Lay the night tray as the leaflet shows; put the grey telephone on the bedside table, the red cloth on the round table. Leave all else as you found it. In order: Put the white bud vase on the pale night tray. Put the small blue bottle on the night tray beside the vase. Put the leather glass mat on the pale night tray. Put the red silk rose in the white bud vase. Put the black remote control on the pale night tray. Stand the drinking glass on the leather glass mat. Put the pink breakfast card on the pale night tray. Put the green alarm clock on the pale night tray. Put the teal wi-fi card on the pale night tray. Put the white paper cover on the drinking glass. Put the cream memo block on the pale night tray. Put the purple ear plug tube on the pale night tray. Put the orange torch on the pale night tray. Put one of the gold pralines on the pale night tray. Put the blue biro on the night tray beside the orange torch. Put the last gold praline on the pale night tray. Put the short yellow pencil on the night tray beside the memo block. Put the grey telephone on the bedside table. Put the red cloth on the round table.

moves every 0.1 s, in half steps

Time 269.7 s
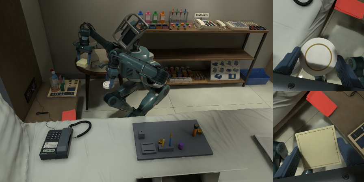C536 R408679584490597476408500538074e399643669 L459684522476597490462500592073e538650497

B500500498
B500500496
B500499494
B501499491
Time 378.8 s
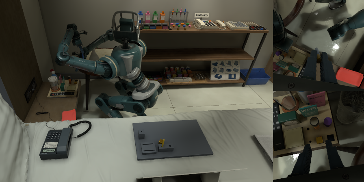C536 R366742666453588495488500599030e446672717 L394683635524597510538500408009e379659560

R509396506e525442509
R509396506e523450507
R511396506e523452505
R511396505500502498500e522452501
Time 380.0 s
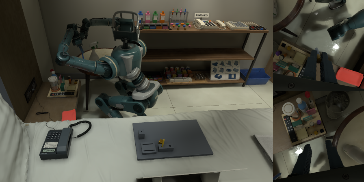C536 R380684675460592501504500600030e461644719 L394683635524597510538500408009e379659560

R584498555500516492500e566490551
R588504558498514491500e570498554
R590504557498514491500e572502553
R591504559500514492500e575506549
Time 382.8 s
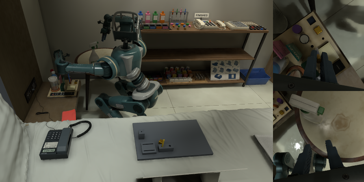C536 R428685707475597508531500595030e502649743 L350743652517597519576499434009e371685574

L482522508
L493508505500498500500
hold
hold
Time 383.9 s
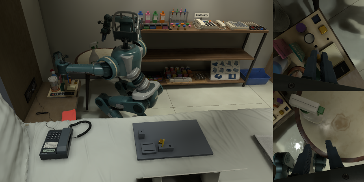C536 R428685707475597508531500595030e502649743 L347747653516597520578500437009e371687576

L498518502
L500522502
L500518500
L500510500
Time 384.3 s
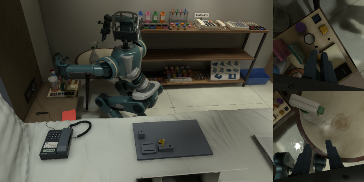C536 R428685707475597508531500595030e502649743 L346751654516597520578500437009e371689576

hold
hold
L500504500
L500508500
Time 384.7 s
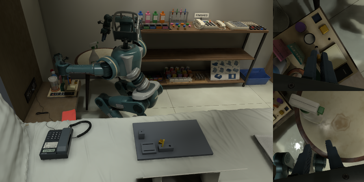C536 R428685707475597508531500595030e502649743 L346752654516597520578500437009e371689576

L500512500
L500514500
L500516500
L500516500
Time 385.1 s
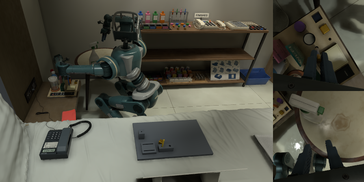C536 R428685707475597508531500595030e502649743 L346755654516597520578500437009e371690577

L500512500
L500510500
hold
hold
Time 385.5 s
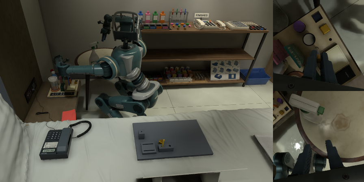C536 R428685707475597508531500595030e502649743 L346757654516597520578500437009e371691577

hold
L500500500
L500498502
L499498504498500502500
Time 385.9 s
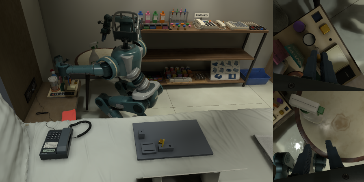C536 R428685707475597508531500595030e502649743 L346757654516597520578500437009e371691577

L498498508497500503500
L499498506497500503500
hold
L498500502
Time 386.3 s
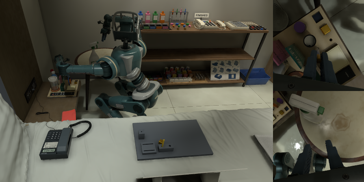C536 R428685707475597508531500595030e502649743 L346757655515597518578499437009e371691579

L498504502
L498504502500500502500
L500502502498500500500
hold
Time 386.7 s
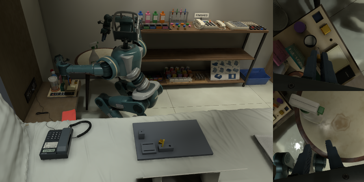C536 R428685707475597508531500595030e502649743 L346757655516597517578498437010e371691580

hold
hold
L500502500502500500504
hold
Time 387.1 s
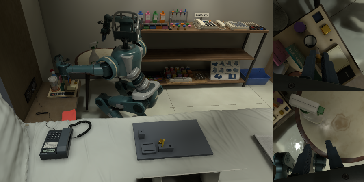C536 R428685707475597508531500595030e502649743 L346757655516597517578499437013e371691580

hold
hold
hold
hold
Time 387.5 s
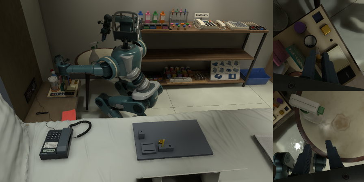C536 R428685707475597508531500595030e502649743 L346757655516597518578499437013e371691579

L500498500500500500503e500490502
L500494500
L500488502
L498486500
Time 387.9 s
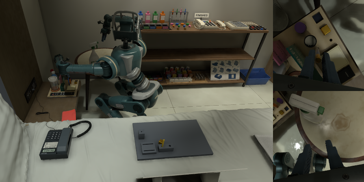C536 R428685707475597508531500595030e502649743 L346755655516597518578499437016e371690579

L498478500
L500472500
L500462500
L502452498498502502500
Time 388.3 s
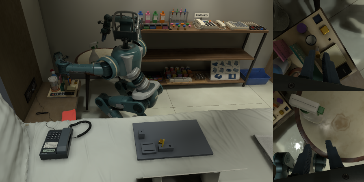C536 R428685707475597508531500595030e502649743 L346748655516597518578499437016e371687579

L509442496497508503500
L517438489497516505500
L527438481494524509500
L534438477493530513500e505456479
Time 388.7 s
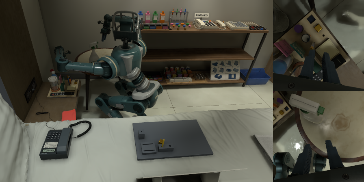C536 R428685707475597508531500595030e502649743 L351735652512598512568501427016e372681576

L538438476491532512500
L541438474491534512500
L541438474491534512500
L541438474491534512500
